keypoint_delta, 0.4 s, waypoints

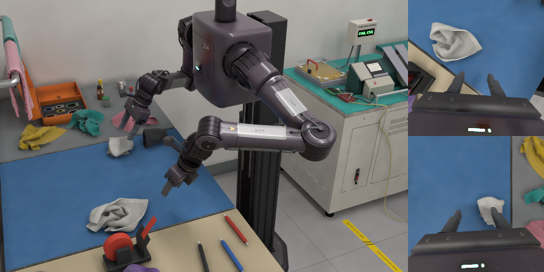R -299 844 1490, -48 87 -14, -52 -14 84, 70. L -106 848 1139, -43 87 24, 58 6 81, 54. Base. Camera 1744, 0 50 86, 100 1 0

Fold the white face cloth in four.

R514500476501501504494496483 L473488486533512488515509516 B500500500
